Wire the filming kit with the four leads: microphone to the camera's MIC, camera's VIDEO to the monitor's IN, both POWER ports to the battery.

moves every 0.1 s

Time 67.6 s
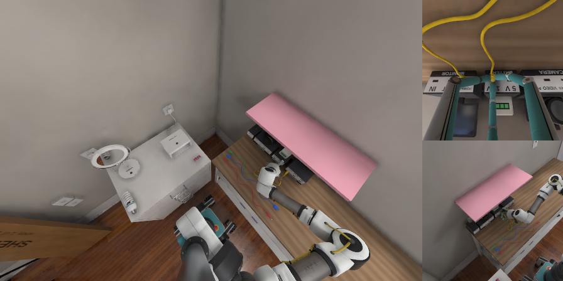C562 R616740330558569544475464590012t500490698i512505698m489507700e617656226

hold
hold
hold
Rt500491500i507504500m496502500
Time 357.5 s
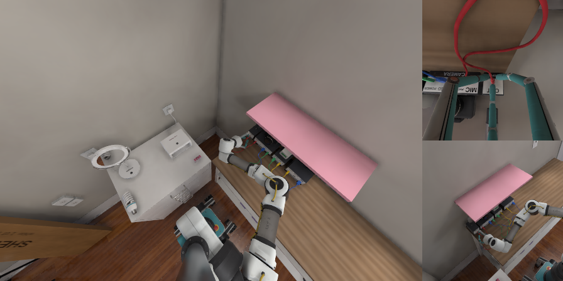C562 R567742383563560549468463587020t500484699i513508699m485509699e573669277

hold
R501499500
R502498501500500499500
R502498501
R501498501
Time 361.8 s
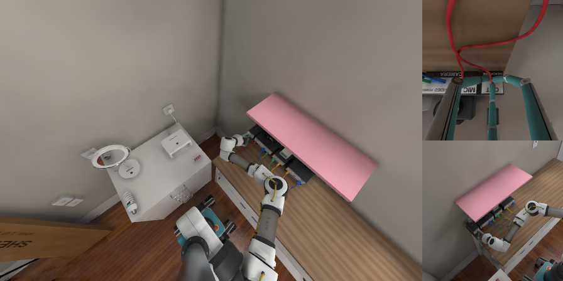C562 R569742385563560549471460587007t500490700i504503696m488506699e573670277

R499499495499498498500
R498499494498498498500
R497499495
hold
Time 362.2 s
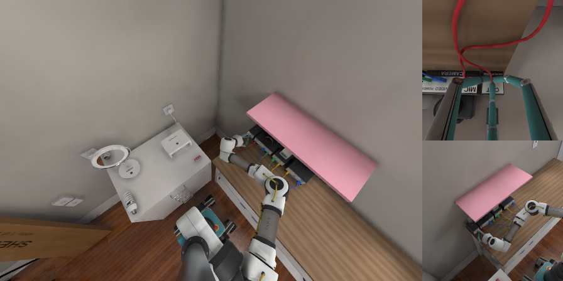C562 R569742384563560549469462587006t500491700i504505697m488506699e573670277

hold
hold
Rt500494499i506503498
Rt500495498
Rt500495498i506503498
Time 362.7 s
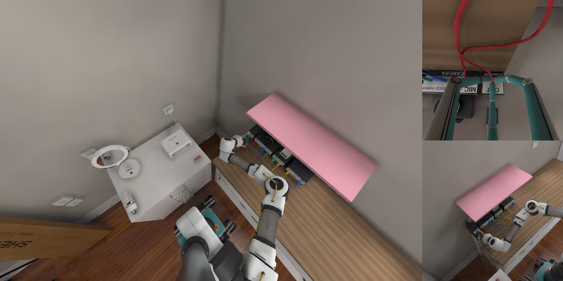C562 R568742384563560549468462587011t500488699i508506695m488506699e573670277

Rt500491500i510505501
Rt500493501i508504503
Ri505502503
Rt500499501i501500503
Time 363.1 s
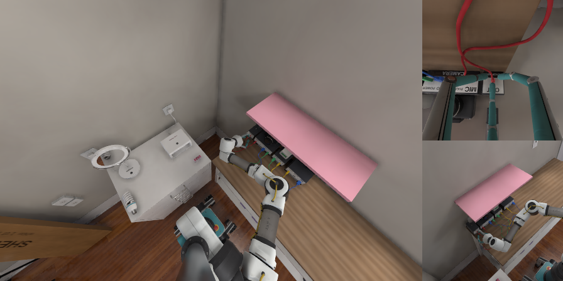C562 R568742384563560549468462587023t500480699i517511698m488506699e573670277

Rt500500501i500499502
Ri500499501
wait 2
R495487495
R491475490e506485499
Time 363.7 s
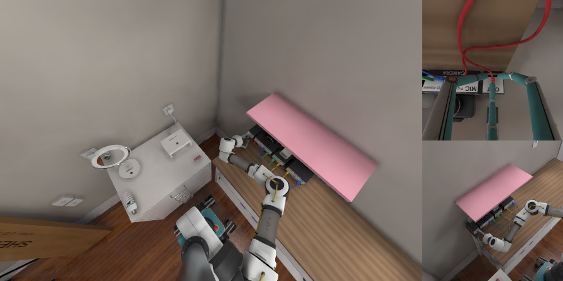C562 R568740383563560549468462587023t500480700i517510700m488506699e573669277

R486464479e513477495
R484460468
R484462456
R488467450
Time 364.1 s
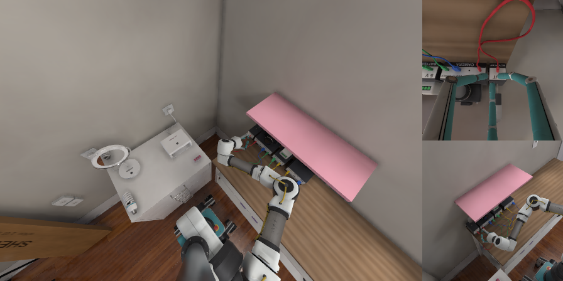C562 R563728373563560549468462587023t500480700i517510700m488506699e579662275

R492474450
R496481455e523488484
R498487464
R499491473
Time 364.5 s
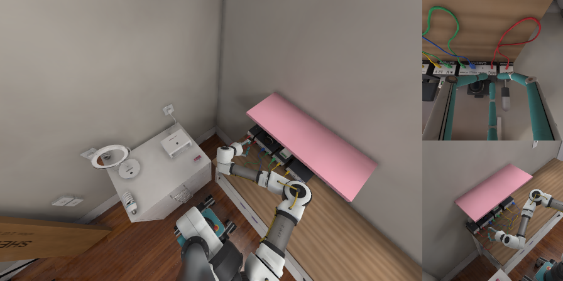C562 R562722359563560550468462587023t500480700i517510700m488506699e586658269

R499495484
hold
hold
hold
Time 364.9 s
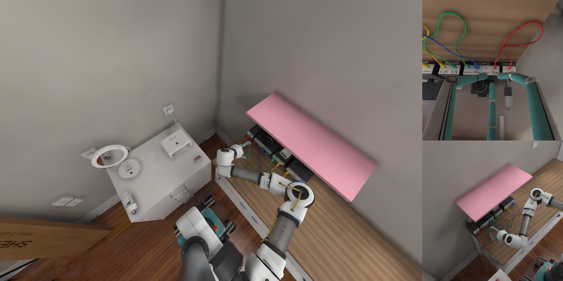C562 R562721356563560549468462587023t500480700i517510700m488506699e588657268

hold
hold
hold
R498500500
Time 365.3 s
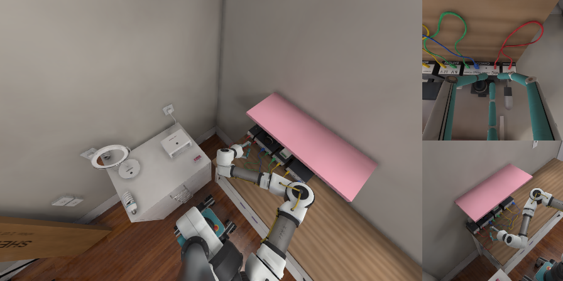C562 R562721356563560549468462587023t500480700i517510700m488506699e588657268

hold
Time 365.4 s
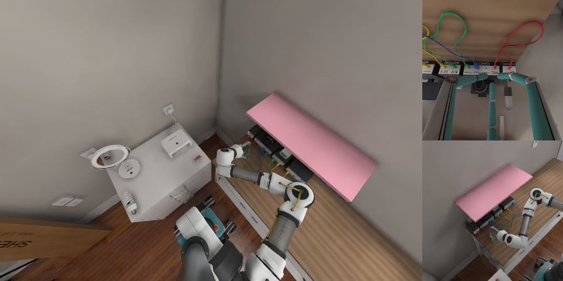C562 R562722356563560549468462587023t500480700i517510700m488506699e588657268

hold
hold
hold
hold
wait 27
done
